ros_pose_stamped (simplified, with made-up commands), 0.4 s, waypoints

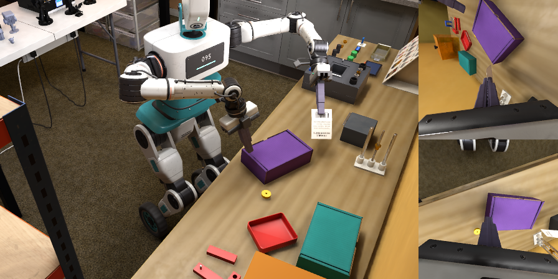R 497 -112 125, 21 22 -95, 17 95 26, 0. L 574 200 177, 57 -53 -63, -43 46 -78, 0. Base. Camera 1157 -957 1064, -54 53 -65, 68 73 2
right_pose: {position: {x: 0.4972, y: -0.1124, z: 0.1253}, orientation: {x: 0.100, y: 0.983, z: 0.122, w: 0.097}}
right_gripper: {position: 0.0000}
left_pose: {position: {x: 0.5740, y: 0.2000, z: 0.1769}, orientation: {x: -0.341, y: 0.835, z: -0.393, w: 0.179}}
left_gripper: {position: 0.0002}
base: {forward: 0.0000, left: 0.0000, turn_left: 0.000}

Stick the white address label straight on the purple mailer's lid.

right_pose: {position: {x: 0.4975, y: -0.1122, z: 0.1251}, orientation: {x: 0.100, y: 0.983, z: 0.122, w: 0.096}}
right_gripper: {position: 0.0003}
left_pose: {position: {x: 0.5577, y: 0.1188, z: 0.1776}, orientation: {x: -0.153, y: 0.895, z: -0.410, w: 0.085}}
left_gripper: {position: 0.0000}
